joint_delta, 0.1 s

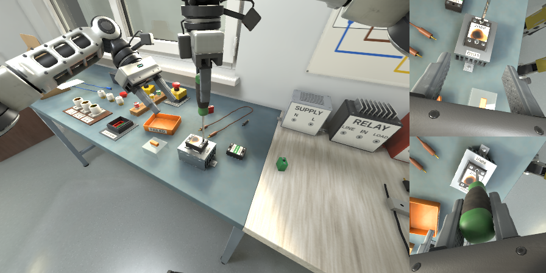R joints 116 1 -92 68 -66 99 -40, 441 47 245, 0 -1 -100, -95 -31 0, 29. L joints 87 43 -71 72 124 -96 -74, 488 167 184, -23 -63 -74, -94 34 0, 64. Torso joints 378. Base. Head 6 42. Camera 123 9 397, 74 8 -67, 11 -99 0

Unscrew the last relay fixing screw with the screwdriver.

R473503536499469520201490 L500500500499500500500500
